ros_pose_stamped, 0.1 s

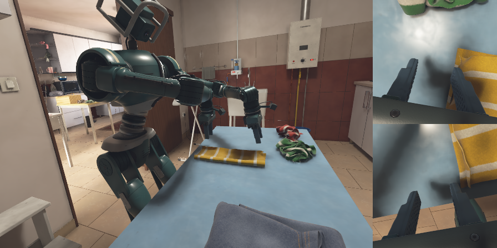R 297 171 869, 0 11 -99, -7 -99 -11, 42. L 537 165 869, 22 9 -97, -7 -99 -11, 47. Base. Camera 573 -694 1172, -40 88 -25, 91 40 -8
right_pose: {position: {x: 0.2971, y: 0.1713, z: 0.8690}, orientation: {x: -0.998, y: 0.033, z: 0.001, w: 0.054}}
right_gripper: {position: 0.0417}
left_pose: {position: {x: 0.5374, y: 0.1651, z: 0.8692}, orientation: {x: -0.992, y: 0.042, z: -0.107, w: 0.052}}
left_gripper: {position: 0.0465}
base: {forward: 0.0000, left: 0.0000, turn_left: 0.000}

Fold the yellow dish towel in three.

right_pose: {position: {x: 0.2960, y: 0.1644, z: 0.8680}, orientation: {x: -0.995, y: 0.085, z: -0.001, w: 0.049}}
right_gripper: {position: 0.0466}
left_pose: {position: {x: 0.5385, y: 0.1584, z: 0.8692}, orientation: {x: -0.989, y: 0.094, z: -0.100, w: 0.046}}
base: {forward: 0.0000, left: 0.0001, turn_left: 0.000}
